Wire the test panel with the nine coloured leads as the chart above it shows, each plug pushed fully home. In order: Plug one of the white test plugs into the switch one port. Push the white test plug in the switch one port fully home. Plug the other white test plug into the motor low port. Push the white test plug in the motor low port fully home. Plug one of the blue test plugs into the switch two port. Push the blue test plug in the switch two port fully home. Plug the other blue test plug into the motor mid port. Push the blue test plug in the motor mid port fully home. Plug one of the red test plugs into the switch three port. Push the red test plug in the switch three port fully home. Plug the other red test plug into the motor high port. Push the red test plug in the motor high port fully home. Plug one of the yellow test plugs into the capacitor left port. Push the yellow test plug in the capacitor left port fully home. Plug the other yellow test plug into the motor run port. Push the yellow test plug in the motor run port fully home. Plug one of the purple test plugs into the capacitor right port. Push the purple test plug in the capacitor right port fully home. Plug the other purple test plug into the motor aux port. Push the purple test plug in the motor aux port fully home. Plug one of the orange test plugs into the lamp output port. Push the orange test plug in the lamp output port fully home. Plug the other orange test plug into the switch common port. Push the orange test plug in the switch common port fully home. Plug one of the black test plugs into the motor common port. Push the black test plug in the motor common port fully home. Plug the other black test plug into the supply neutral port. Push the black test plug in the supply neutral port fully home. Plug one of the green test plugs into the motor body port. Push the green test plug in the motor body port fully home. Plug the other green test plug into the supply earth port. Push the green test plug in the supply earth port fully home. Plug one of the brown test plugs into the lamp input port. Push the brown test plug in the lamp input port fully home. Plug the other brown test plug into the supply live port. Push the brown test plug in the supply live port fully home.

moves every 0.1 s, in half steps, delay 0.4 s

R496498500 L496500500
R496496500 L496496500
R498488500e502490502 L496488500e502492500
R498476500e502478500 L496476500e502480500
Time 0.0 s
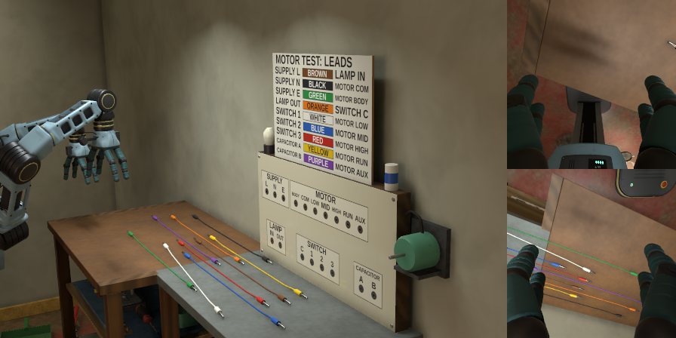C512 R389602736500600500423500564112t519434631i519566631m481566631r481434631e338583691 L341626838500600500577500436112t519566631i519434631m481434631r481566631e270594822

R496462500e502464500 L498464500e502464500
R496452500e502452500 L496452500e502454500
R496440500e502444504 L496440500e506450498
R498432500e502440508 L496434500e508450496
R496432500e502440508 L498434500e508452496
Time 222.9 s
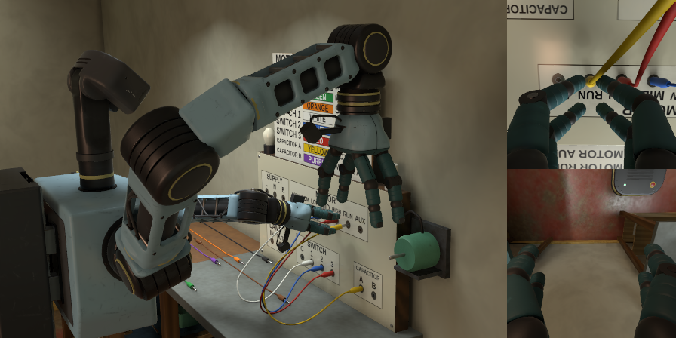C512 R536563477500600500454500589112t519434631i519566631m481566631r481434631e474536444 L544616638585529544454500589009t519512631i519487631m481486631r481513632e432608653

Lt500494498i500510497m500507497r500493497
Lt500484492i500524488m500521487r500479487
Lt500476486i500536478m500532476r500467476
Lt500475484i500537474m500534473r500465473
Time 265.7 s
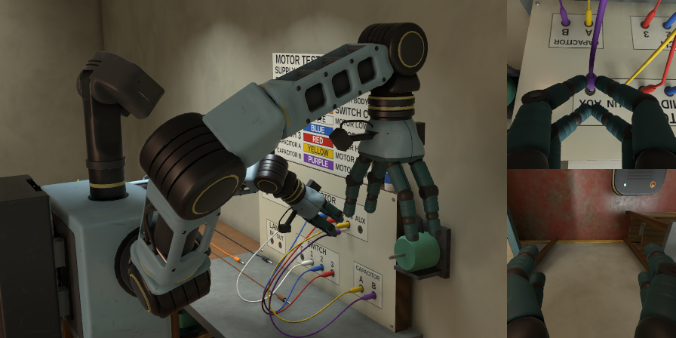C512 R544563462500600500454500589112t519434631i519566631m481566631r481434631e482537428 L546614624567565536452500588006t518510630i519488631m481494629r481506629e443595640

Li499507497
Li499507497m500501500r500499500
L499500502i499507497m500501500
L502500504499502502500
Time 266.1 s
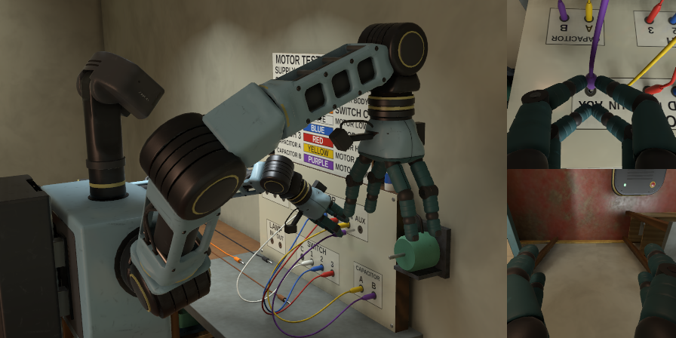C512 R544563462500600500454500589112t519434631i519566631m481566631r481434631e482537428 L549614626567565536452500588007t518511631i519488631m481494629r481506629e445595639

L510500507498504506500
L516498509497504508500
L519498512
L519498512
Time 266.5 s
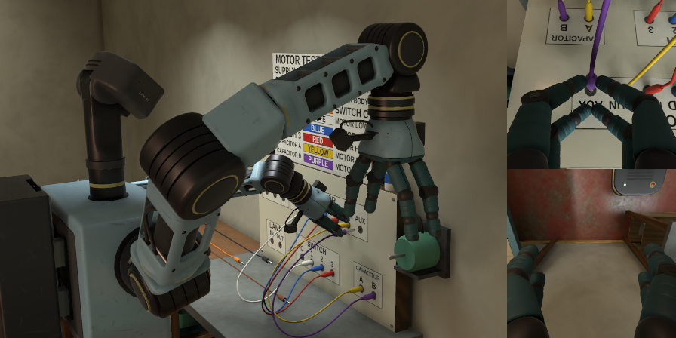C512 R544563462500600500454500589112t519434631i519566631m481566631r481434631e482537428 L549614626567565536452500588007t518511631i519488631m481493629r481507629e445595639

L517498510
L514498508501500496500i499507497
L508500506504500488500i499507497
L503500502506500485500t500498500i499504499m500501500r500499500
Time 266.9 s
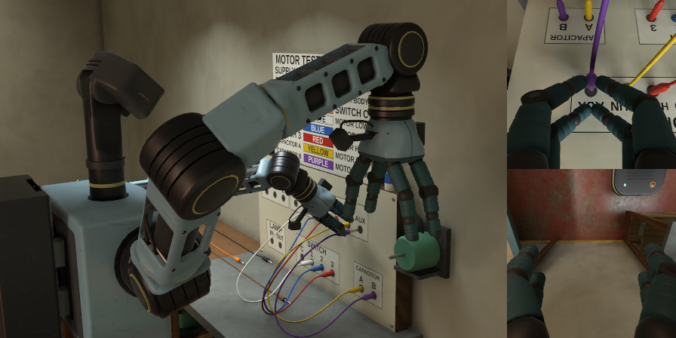C512 R544563462500600500454500589112t519434631i519566631m481566631r481434631e482537428 L552614627565568534454500589007t518511631i519488631m481493629r481507629e447594638

Lt499500500i500500501m500499500r500500499
Lt500502500i500498500m500498500r500502500
Lt500504500i500495500m500496500r500505500
Lt501507500i500493500m500492501r500509501
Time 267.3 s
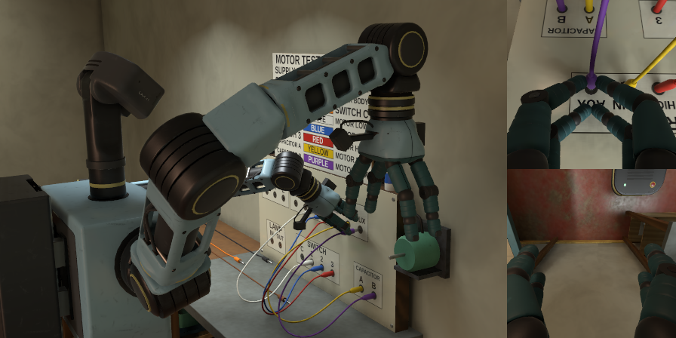C512 R544563462500600500454500589112t519434631i519566631m481566631r481434631e482537428 L554614629567566534454500589007t518511631i519488631m481493629r481507629e448594638

Li500495500m500492501r500509501
L497498500m500493501r500507501
Lr500504501
Lm500497501
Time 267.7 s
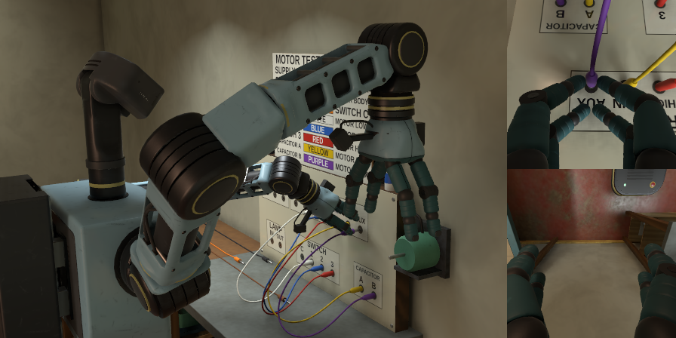C512 R544563462500600500454500589112t519434631i519566631m481566631r481434631e482537428 L555614629569563536454500589013t518514631i519485631m481490629r481510629e447595638

hold
L497500498504500495500
L492502497507500488500r500501500
L488504496511500478500
L484506495515500471500e468518513
